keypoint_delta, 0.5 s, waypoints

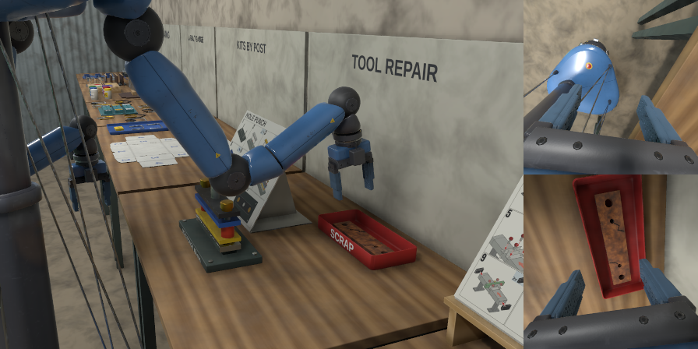R 228 412 1207, 16 99 6, 92 -17 36, 80. L -500 518 1398, 0 100 0, 85 0 52, 80. Base. Camera 569, 0 29 96, 100 0 0

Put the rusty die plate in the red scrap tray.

done
